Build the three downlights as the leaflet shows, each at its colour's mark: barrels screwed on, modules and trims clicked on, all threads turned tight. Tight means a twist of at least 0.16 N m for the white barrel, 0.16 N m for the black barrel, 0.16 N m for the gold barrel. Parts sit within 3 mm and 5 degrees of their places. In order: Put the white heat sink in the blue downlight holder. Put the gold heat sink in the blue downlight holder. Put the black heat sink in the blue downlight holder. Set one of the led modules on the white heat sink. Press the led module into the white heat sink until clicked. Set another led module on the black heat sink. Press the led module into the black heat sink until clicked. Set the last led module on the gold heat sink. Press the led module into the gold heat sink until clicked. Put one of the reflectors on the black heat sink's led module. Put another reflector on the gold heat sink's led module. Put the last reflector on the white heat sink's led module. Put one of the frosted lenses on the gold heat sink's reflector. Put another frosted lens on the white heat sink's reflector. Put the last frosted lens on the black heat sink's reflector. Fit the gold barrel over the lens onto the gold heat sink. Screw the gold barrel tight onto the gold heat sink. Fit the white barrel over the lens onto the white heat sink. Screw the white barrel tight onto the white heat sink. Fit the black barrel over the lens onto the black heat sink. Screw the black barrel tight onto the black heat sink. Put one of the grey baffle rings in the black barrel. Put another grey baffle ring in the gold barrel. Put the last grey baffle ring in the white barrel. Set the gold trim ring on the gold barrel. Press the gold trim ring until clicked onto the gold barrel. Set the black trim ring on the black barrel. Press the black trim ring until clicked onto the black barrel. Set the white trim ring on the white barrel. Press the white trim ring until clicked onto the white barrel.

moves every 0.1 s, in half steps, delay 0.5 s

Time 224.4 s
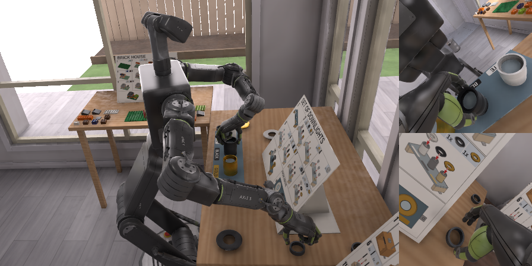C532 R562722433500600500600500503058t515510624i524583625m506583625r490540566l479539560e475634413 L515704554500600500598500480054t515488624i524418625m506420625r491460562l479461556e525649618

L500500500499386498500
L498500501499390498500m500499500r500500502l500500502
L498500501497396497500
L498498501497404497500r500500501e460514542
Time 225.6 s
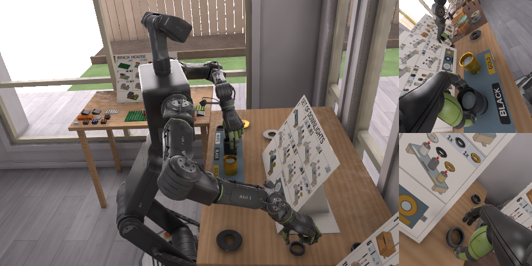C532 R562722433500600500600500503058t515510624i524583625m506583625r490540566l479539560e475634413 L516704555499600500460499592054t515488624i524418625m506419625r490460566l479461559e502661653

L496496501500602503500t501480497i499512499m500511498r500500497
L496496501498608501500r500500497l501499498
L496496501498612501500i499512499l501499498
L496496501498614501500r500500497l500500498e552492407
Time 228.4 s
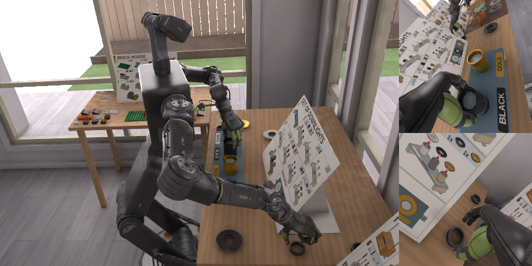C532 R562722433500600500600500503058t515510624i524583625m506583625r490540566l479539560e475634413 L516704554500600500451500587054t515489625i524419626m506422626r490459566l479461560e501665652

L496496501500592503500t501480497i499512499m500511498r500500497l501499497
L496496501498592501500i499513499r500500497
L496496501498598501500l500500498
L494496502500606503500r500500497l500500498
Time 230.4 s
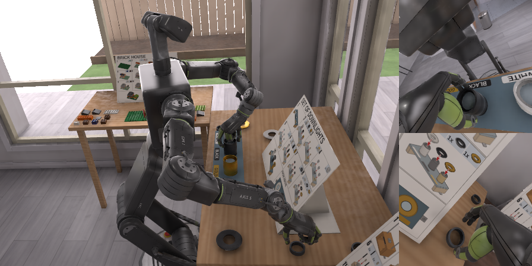C532 R562722433500600500600500503058t515510624i524583625m506583625r490540566l479539560e475634413 L516704555500600501585499553064t515492624i524414626m506414625r491460561l478460555e518650635

L497498500497410497500t500495500i500504500m500505500l501501503e461554528
L498498501497406497500e461588510
L500498503497420497500t500495500i500504500m500505500
L498496501499488498500t500496500i500505500m500505500
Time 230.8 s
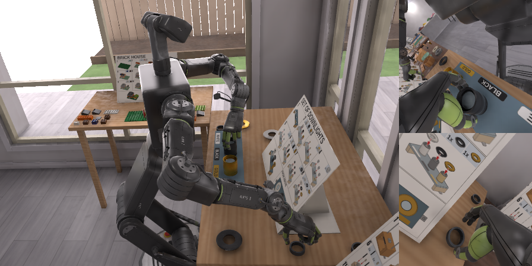C532 R562722433500600500600500503058t515510624i524583625m506583625r490540566l479539560e475634413 L516704555500600502523498597063t515492624i524414626m506414625r490460565l478460557e509648650

L497498500500556500500t500501500m500505500
L498498501500586503500t500499500i500501500m500501500
L496498501500592503500t500492499i500504499m500503499r500500498l500499499
L496498501498596501500t501483498i499507499m500506498r500500497l500500497
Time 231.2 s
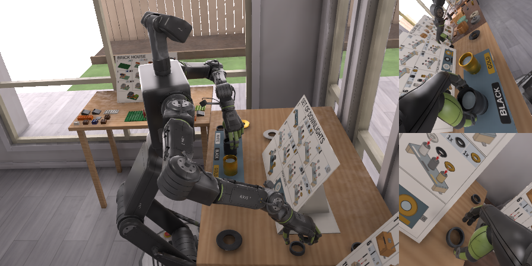C532 R562722433500600500600500503058t515510624i524583625m506583625r490540566l479539560e475635413 L516704554500600500461499592055t515488624i524418626m506419625r490460566l479461560e502661653

L496498501498602501500t501479497i499511499m500509498
L496496501500608503500r500500497l501500497
L496496501500612503500t502480497i499513499m500511498r500500497
L496496501498614501500l501499498
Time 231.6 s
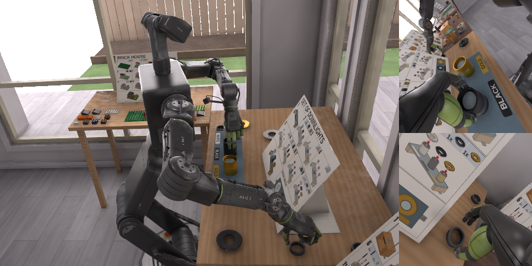C532 R562722433500600500600500503058t515510624i524583625m506583625r490540566l479539560e475635413 L516704554500600501511499599053t515488624i524419626m506421625r490460566l479461559e506654652

L496496501498614501500r500500497l500500498e548482406
L496496501500610500500t501488499i500506499m500505499r500500499l500500499
L496496501500604500500t500499500i500501500m500500499r500500501l500500501e532476412
L497496503501562502500t499501500i500498500m500497500
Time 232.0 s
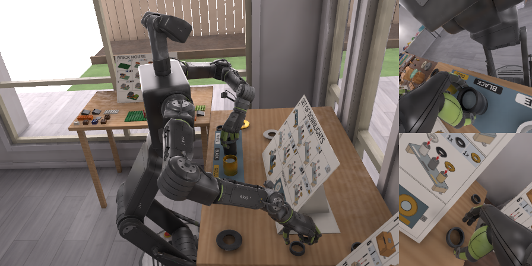C532 R562722433500600500600500503058t515510624i524583625m506583625r490540566l479539560e475635413 L516704554500600501578500563050t514486624i524419626m506421625r490460562l479461556e516654638

L497498503502486499500t499503500i500496500m500495500
L498498504500424497500t499505500i500494500m500494500r500500501l500500501
L500500506499394498500t500505500i500496500m500495500r500500502l500500502e470512584
L500500503500386500500t501502500i500499500
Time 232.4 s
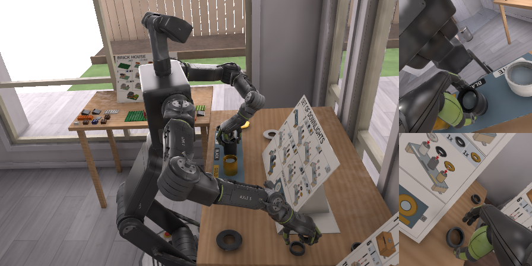C532 R562722433500600500600500503058t515510624i524583625m506583625r490540566l479539560e475634413 L515704554500600499599500487052t515487625i524419626m506422625r490460561l479461554e524651620

L500500500500386500500m500499500r500500502l500500502
L499500498499388498500r500500502l500500502e453498586
L498500501497390497500r500500502
L500498503499396496500
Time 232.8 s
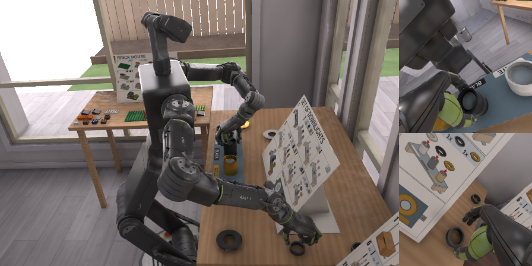C532 R562722433500600500600500503058t515510624i524583625m506583625r490540566l479539560e475634413 L515704554500600500597500524062t514492625i524414626m506415625r490460563l479460556e521652628

L498498501499400498500
L498498501499406498500t500498500i500501500m500502500e461536531
L498498501497406497500t500495500i500504500m500505500e454586514
L500500503497404497500e464588494
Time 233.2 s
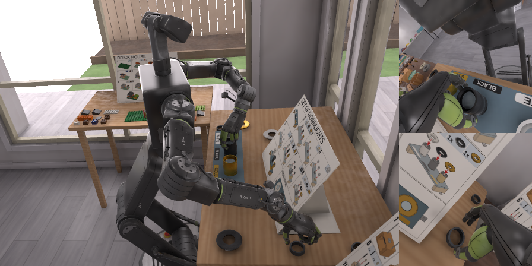C532 R562722433500600500600500503058t515510624i524583625m506583625r490540566l479539560e475635413 L516704554500600501549499587063t515492624i524414626m506414625r490460565l478461559e511652646

L500498503499458498500t500496500i500504500m500505500
L497496500500538500500t500496500i500505500m500505500
L497498500501584502500t500501500i500501500m501500500
L497498500498596501500t500495500i500502500m500502500
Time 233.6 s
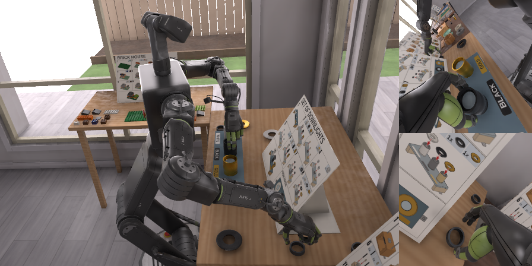C532 R562722433500600500600500503058t515510624i524583625m506583625r490540566l479539560e475634413 L516704554499600501480499598059t515490625i524416626m506416625r490460566l478460559e503659653

L496498501498600501500t501487498i499506499m500505498r500500498l501500498
L496498501500606503500t501479497i499510499m499510498r500500497
L496496501500612503500t501481497i499511499l501500497
L496496501498614501500t501481497i499513499m500512498r500500497
